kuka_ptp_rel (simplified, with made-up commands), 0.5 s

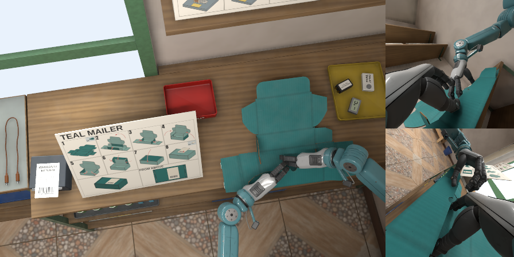R joints 58 15 -46 82 57 -65 -51, 594 -20 816, 36 2 -93, 7 100 5, 96, tips 15 -11 123, 21 97 126, 4 107 126. L joints 22 14 -10 96 97 -47 -74, 548 71 859, 45 -70 -56, -30 47 -83, 37, tips 15 -25 124, 21 -78 125, 4 -78 125. Torso joints 228. Base. Camera 321 394 2196, 30 -4 -95, -16 -99 0

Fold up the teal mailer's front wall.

R: PTP_REL {A1 -0.22, A2 0.24, A3 -0.03, A4 0.82, A5 -0.27, A6 -0.12, A7 0.46}
R: GRIP(83.3)
R: SET_thumb({thumb_x 0.1, thumb_y -1.0, thumb_z 0.0})
R: SET_index({index_x 0.3, index_y -1.1, index_z 0.7})
L: PTP_REL {A1 -8.30, A2 7.12, A3 1.99, A4 19.82, A5 -5.23, A6 2.72, A7 15.19}
L: GRIP(75.4)
L: SET_thumb({thumb_x 1.6, thumb_y -4.7, thumb_z 0.2})
